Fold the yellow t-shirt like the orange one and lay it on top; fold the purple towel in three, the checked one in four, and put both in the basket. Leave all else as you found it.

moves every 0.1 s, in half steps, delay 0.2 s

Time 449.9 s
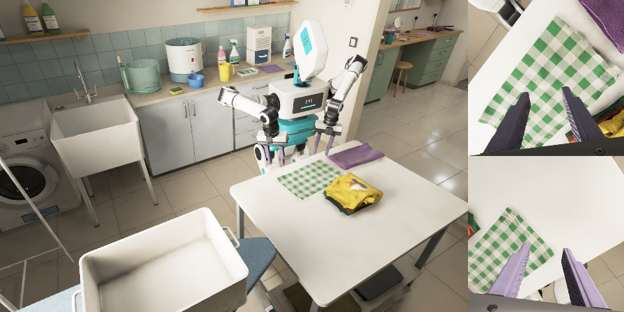C535 R543692512519598509407515535049e487630568 L607707552488599494598511482049e655609612

R480494501499502496500e486498517
R477494501499502496500e483502517
R474494503498504494500e480504519
R473494505498504494500e478504524
R471494506498502491500e477508522
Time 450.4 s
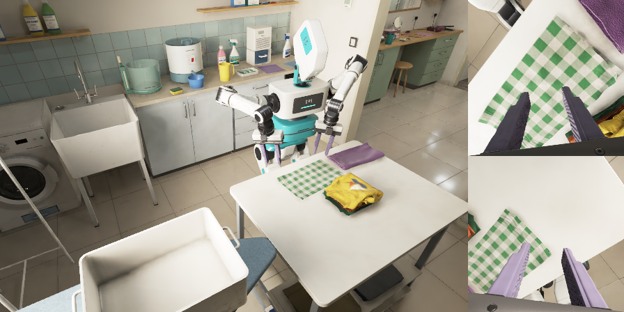C535 R539691512522597507409518536049e484630571 L607707552488599494598511482049e655609612

R471496506498502491500e475512523
R471498506499502490500e475514526
R474500509498502488500e475516526
R475502511497502487500e471522527
R479504512498500486500e472526526
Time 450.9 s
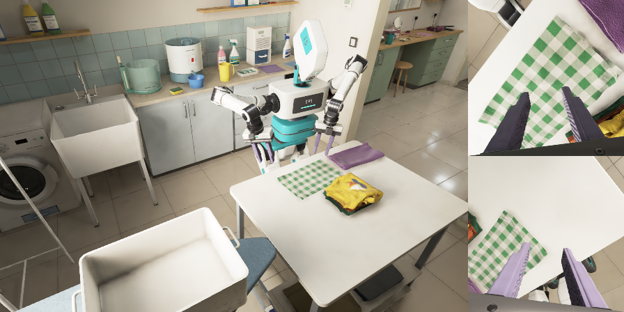C535 R531689514530595504412527538049e477633578 L607707552488599494598511482049e655609612

R485506513500498484500e477528522
R490510513499496483500e477532519
R497510513497494481500e478534518
R506512513499492480500e480542514
R514514514499490480500e484546508
